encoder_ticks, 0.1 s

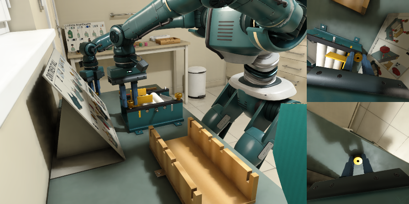R joints 86 37 -102 62 -86 76 -106, 582 -291 20, 0 1 -100, -76 -65 0, 24. L joints 112 21 -123 89 -68 67 157, 492 95 105, 0 0 -100, 99 15 0, 23. Torso joints 300. Base. Camera 614 769 384, -26 -88 -38, -95 31 -6
3021,2464,891,2749,1071,2908,842,24,3317,2284,650,3066,1276,2808,3830,23,300,0,0,2048

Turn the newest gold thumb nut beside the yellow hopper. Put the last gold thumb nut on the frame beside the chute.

3022,2464,891,2750,1071,2909,842,0,3317,2285,651,3068,1275,2808,3820,0,300,0,0,2048
